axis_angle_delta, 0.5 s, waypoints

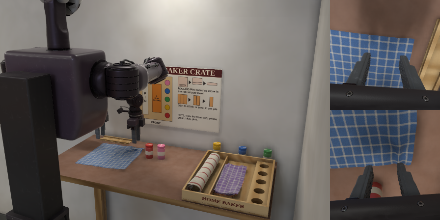R 557 9 75, 0 0 -100, 99 12 0, 36. L 540 215 75, 0 0 -100, 99 11 0, 44. Base. Camera -761 -744 672, 88 39 -28, 41 -91 0

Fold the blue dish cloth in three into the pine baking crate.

right position: -1.7 0.0 0.2; rotation: 0.34 0.01 0.94 1.2
left position: -2.1 -0.7 0.2; rotation: 0.02 -0.03 1.00 1.0
base: 0.0 0.0 0.0
